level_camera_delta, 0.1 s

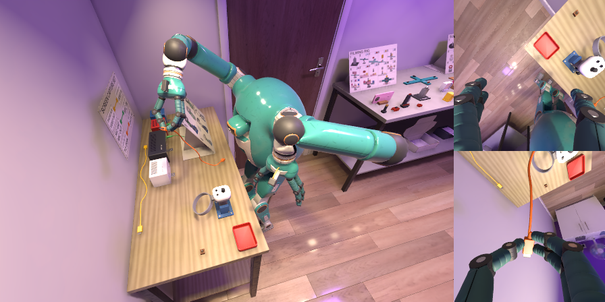R -214 376 519, -18 75 -64, 96 0 -27, 10, tips 0 -16 145, 12 11 146, -12 12 146. L 125 542 381, 0 100 0, -83 0 56, 126, tips 0 75 145, 12 -74 147, -12 -74 147. Base. Camera 837, -5 69 72, 100 7 0

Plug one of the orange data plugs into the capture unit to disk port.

R446502495500513500490t500509497i500494498m500491497 L500500500 B500500500
